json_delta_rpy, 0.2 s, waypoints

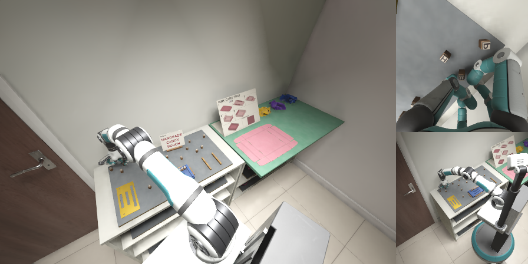R 762 51 44, 0 0 -100, 78 -62 0, 33, tips 0 28 100, 25 -8 109, 11 15 147, -16 22 108, -18 -6 146. Base. Camera 2 127 854, 51 -53 -67, -72 -69 0

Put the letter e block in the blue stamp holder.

{"arm": {"position": {"x": 0.0, "y": 0.1, "z": -0.1}, "grip": 0.18, "index": {"index_x": 0.3, "index_y": 0.6, "index_z": 0.7}, "middle": {"middle_x": -5.0, "middle_y": -7.0, "middle_z": -2.0}, "ring": {"ring_x": -0.4, "ring_y": -0.2, "ring_z": 0.4}, "little": {"little_x": 7.0, "little_y": 2.0, "little_z": -1.0}}, "base": {"forward": 0.0, "left": 0.1, "turn_left": 0.0}}
